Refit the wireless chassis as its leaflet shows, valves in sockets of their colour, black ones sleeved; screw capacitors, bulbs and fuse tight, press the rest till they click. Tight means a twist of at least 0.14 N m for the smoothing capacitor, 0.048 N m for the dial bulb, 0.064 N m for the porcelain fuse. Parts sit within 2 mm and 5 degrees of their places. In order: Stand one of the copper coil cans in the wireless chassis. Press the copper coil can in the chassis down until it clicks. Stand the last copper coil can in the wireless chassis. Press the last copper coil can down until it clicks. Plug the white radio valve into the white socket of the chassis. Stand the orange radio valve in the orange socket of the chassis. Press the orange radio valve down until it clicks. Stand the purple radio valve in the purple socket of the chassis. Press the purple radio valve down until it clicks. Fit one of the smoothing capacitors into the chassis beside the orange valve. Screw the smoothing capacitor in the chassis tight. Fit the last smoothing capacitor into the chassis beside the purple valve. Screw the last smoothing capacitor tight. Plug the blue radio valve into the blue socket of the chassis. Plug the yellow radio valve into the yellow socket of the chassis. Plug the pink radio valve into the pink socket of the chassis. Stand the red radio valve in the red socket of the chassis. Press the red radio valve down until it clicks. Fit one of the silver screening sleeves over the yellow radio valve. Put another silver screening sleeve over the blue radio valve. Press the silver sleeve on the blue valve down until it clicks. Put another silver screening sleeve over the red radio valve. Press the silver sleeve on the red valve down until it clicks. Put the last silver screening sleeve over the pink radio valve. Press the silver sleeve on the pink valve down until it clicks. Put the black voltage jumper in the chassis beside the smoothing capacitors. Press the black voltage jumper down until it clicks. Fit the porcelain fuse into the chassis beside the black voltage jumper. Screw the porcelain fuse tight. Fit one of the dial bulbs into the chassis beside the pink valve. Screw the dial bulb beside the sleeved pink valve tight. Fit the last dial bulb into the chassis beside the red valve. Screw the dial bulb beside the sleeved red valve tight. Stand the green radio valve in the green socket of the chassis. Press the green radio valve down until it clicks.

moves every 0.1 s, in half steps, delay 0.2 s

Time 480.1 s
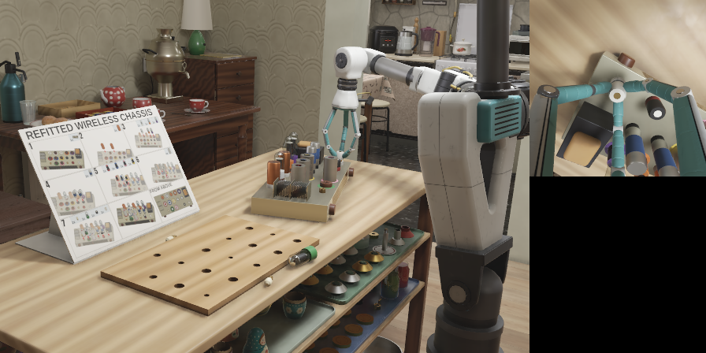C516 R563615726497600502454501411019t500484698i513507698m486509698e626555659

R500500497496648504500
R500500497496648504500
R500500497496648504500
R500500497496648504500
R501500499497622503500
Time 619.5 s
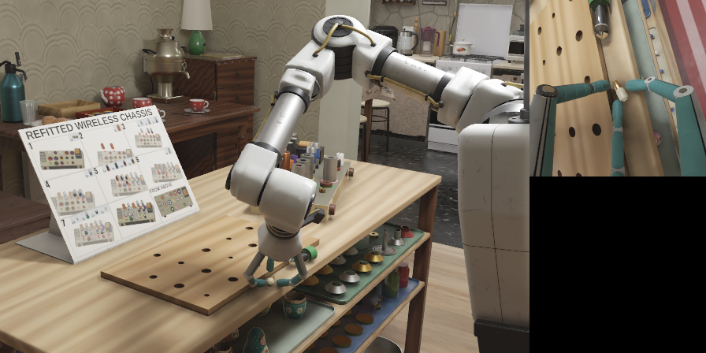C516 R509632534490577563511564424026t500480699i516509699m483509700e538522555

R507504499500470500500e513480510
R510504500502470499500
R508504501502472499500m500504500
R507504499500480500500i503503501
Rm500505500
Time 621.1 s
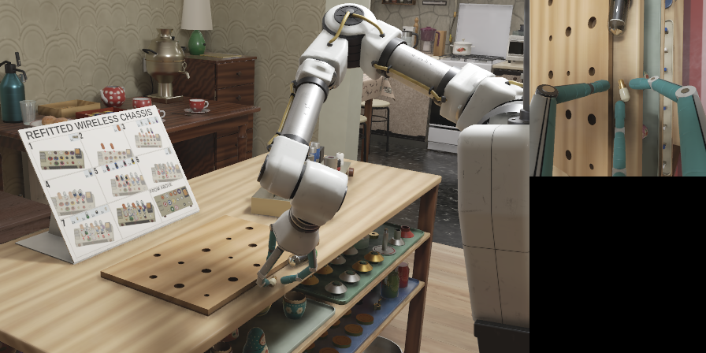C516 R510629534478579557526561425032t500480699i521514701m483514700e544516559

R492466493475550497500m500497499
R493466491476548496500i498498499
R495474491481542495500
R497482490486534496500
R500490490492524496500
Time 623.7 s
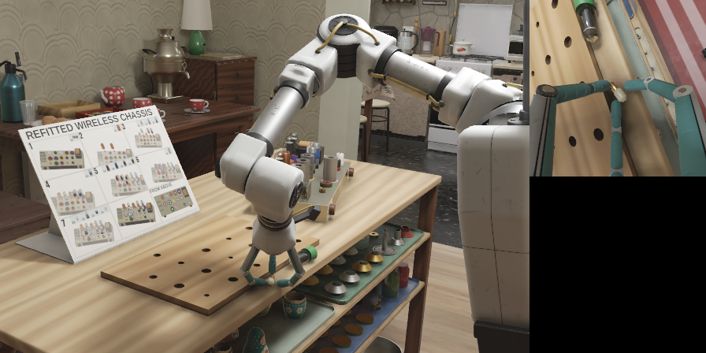C516 R509632534499582556502557418025t500480699i515508698m482507699e541521558

R507504499500470500500i503503502m501505501
R508504501500470500500i504504502
R508504501500470500500m501506501
R508506501500470500500i505504502
R507506499502472499500i506505502m500506501
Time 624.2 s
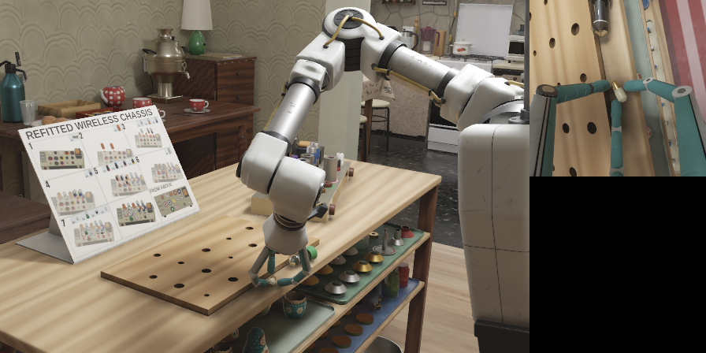C516 R510632535486582555519557420024t500480699i515508699m483508699e544518560

R507506499m500506501
R504506499500490497500i507505503m500507502
R504506499i507505503m499507502
hold
Ri507506502m499508501
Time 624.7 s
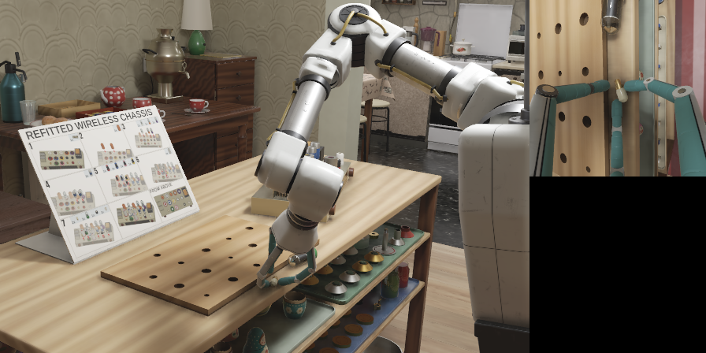C516 R510632535479582553531557424024t500480699i515509699m484508699e546517561

R503508498500500500500i507506502
hold
Rm499509501
Ri507507503
R503498498
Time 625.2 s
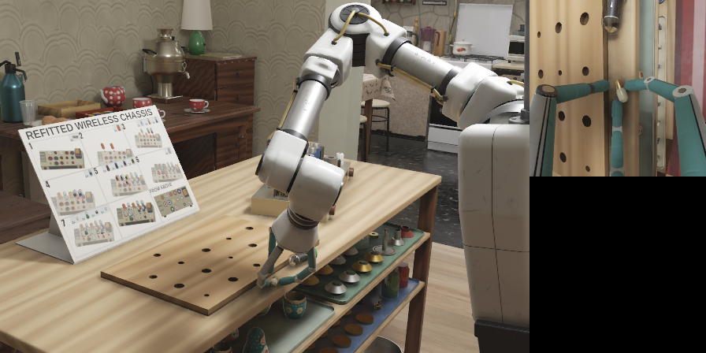C516 R510632535478582552531557424025t500480699i516509699m484508699e546517561

R503484498497502500500e518480506
R502474499493510498500i507507502m498508501e528474516
R499468498486518498500
R498464497479530496500i498498499m499496500
R498464497473538496500i495495498m500493499
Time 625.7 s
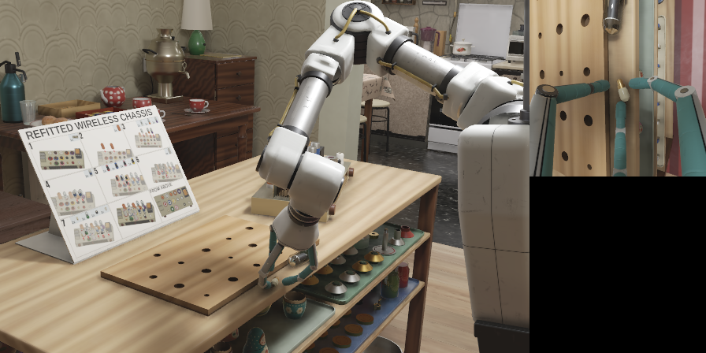C516 R510630534480584551529555422035t500480699i523515702m483517700e549514563

R495464497471542495500i494495498
R495466497472542494500
R495470494478536495500m501499500
R498478491482528494500
R499484493488520497500
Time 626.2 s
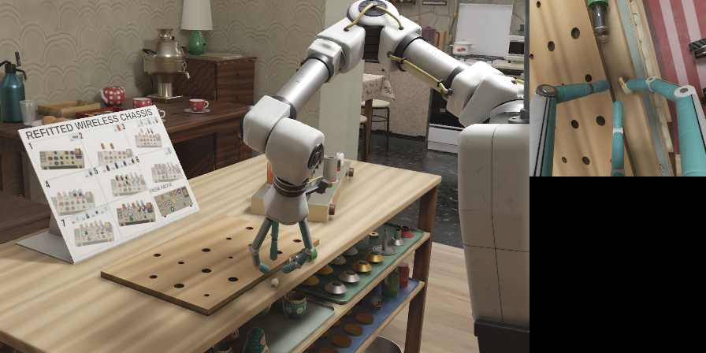C516 R510623534495592539508539408028t500480699i518510700m482511699e557514571

R501492494
hold
hold
hold
hold
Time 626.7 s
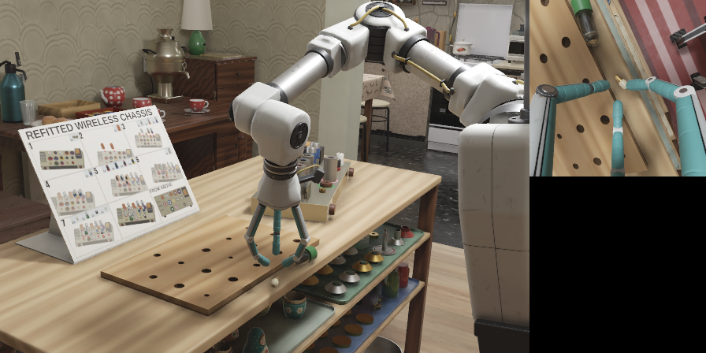C516 R511620532500595532499532405027t500480699i517510700m483510699e559515573

R501496502496502501500t500499500m499500500
R502494506487506503500t500498500i501500500m498501500
R502498516475514504500
R505508522465518505500t500498500i502501500
R504518525463522504500
R503524520461522503500e579546560
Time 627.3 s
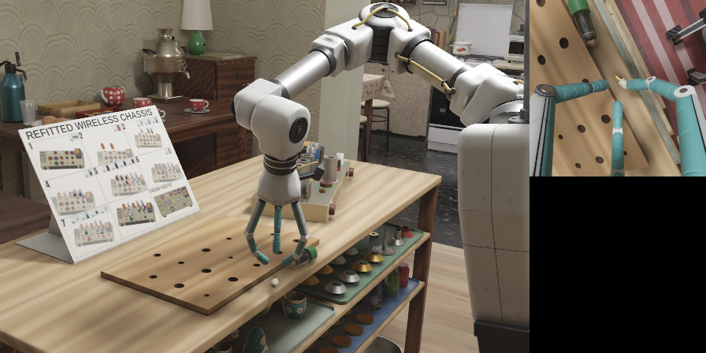C516 R511620533500597524494524403030t500479699i518510700m481511699e566518579

R502526516468518502500
R500524510476514501500
R501518504486508501500
hold
hold
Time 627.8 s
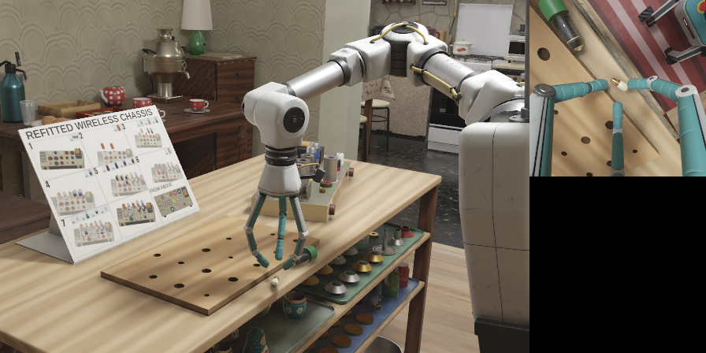C516 R511624536500600502481502402032t500478699i520511700m481511699e577526588

hold
R500502497
hold
hold
R499504496
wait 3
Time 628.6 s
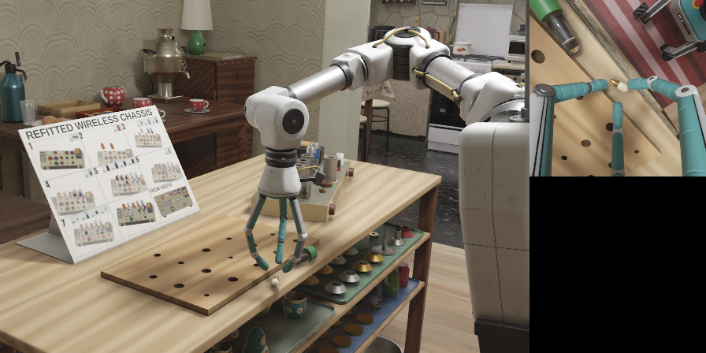C516 R511625536500600500480500402032t500478699i520511700m481511699e578527588

hold
R502512496498502501500
R503526498
R503536498
R502538499
R500532497
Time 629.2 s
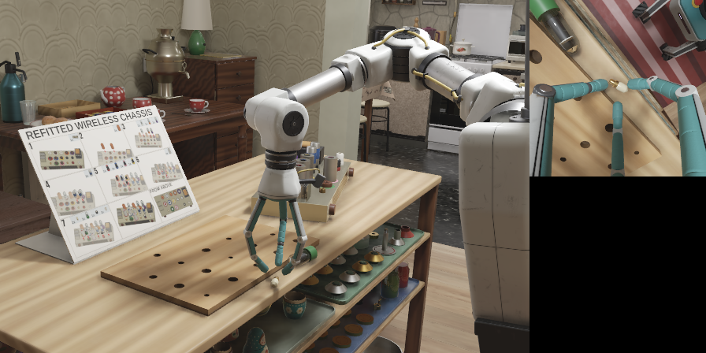C516 R511628536500600499479499402032t500478699i520511700m481511699e578528588

R500528497
R500518497500500500500
hold
R500504497
hold
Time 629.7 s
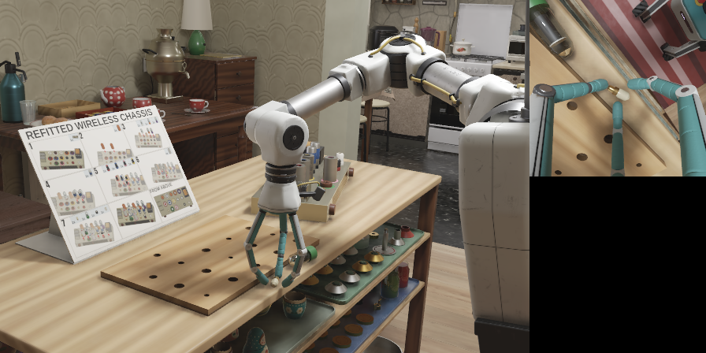C516 R511633536500600499479499402032t500478699i520511700m481511699e576531589

Rt500505500i496497500m504498500
hold
Rt500505500i496498500m504498500
Rt500505500i495498500m504497500
Rt500505500i495498500m504497500
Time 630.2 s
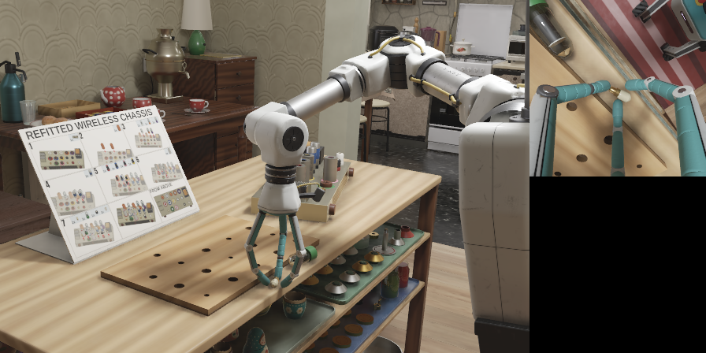C516 R511633536500600499479499402023t500482699i516509700m485509699e576531588

Rt500505500m504498500
Rt500505500i496497500m504498500
Rt500505500i496497500m505498500
Rt500501499i498499499m502499499
Rt500504498i493496497m507496497
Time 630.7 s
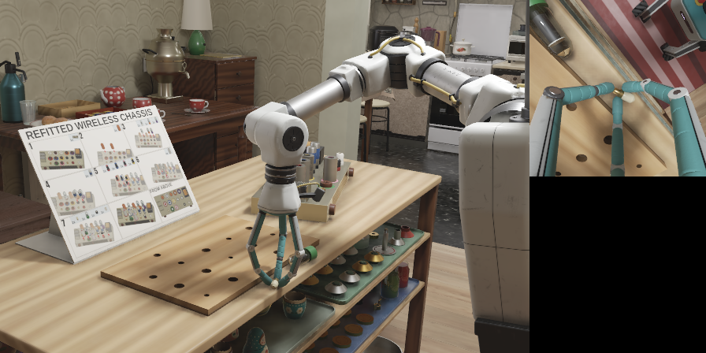C516 R511633536500600499479499402012t500489700i511506700m489506700e576531588

Rt500507497i488494495m511494495
hold
Rt500505498i489496496m511495496
Rt500503499i491497497
R500496497
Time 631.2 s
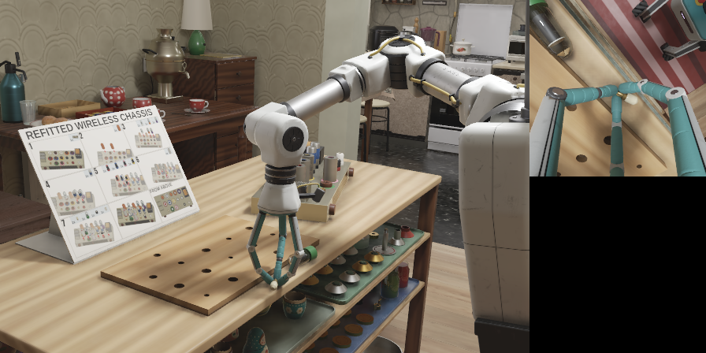C516 R511633536500600499479499402004t500494697i508503698m491503698e576531588

R500486497
R500472497
R500458497
R500450497
R502448499
R502460499
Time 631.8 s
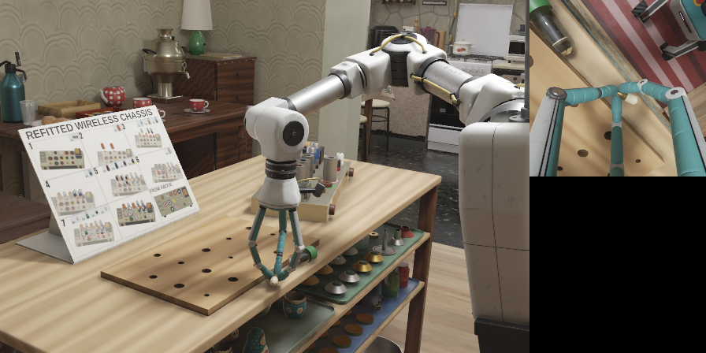C516 R511629536499600499479499402004t500494697i508503698m491503698e578528589

R500474500
R500490497m510497497
hold
hold
R505492509500498500500
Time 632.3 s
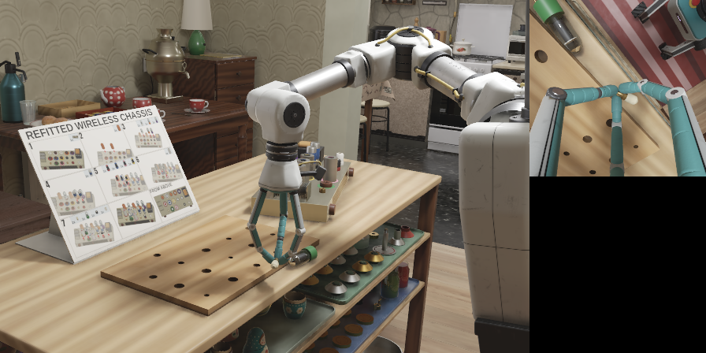C516 R511622536500600499479499402004t500494697i509503698m491503698e579526589

R510482525500494500500
R518480552500484500500
R526486574502470499500e569502522
R530494586500454497500e571508522
R531500590500442497500
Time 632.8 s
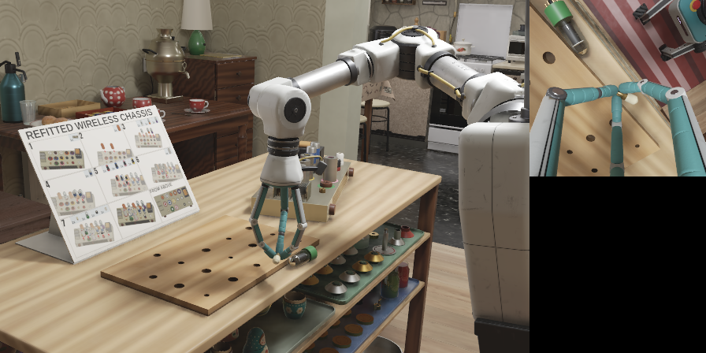C516 R513620541500600499484499401004t500494697i509503698m491503699e586527591

R530502589500432497500
R530504589500428497500
R530506589500426497500i490498497
R531506588500426497500
R531506588500428497500e553514509
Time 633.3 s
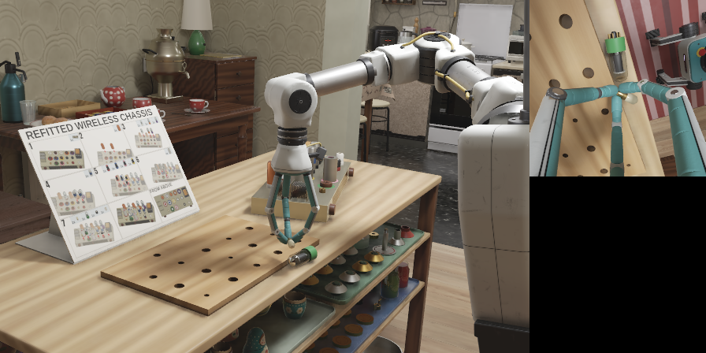C516 R519619559502600499526498404004t500494697i509503698m491503699e599530595

R531506588500428497500
R530506589499426496500
R530510589498426497500
R530510589498426497500
R530512589498426497500m511498496
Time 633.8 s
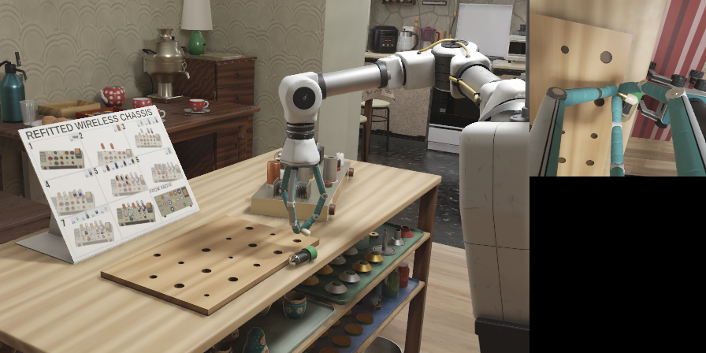C516 R525621578505600499570496429004t500494697i508503698m491503699e608534596

R531512588498428497500
R530514586498430497500
R531518588498436497500
R531520588499444498500e524510501
R527524578499460498500e518510501
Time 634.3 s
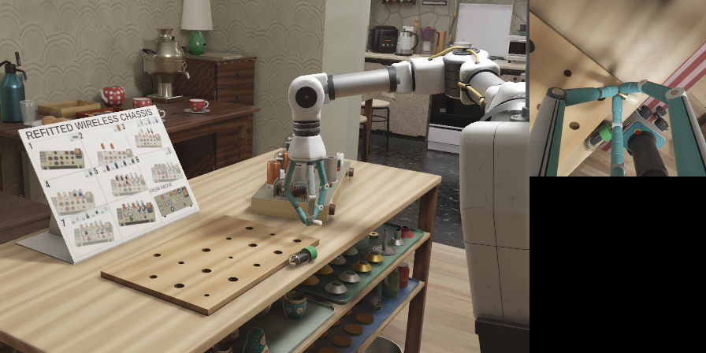C516 R531623596507600499596493471004t500494697i509504699m491504698e615538597

R523528564500476500500m510497496e511510501
R514534540e506508501
R508540519e501514502
R502538506t500502500e498512501
R502530499e498510501
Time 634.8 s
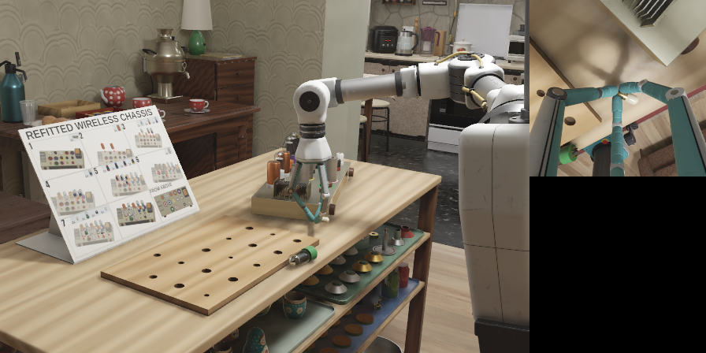C516 R536629610508600500599492493004t500494697i509504699m491504698e617540597

R500518497
hold
R500504497
hold
hold
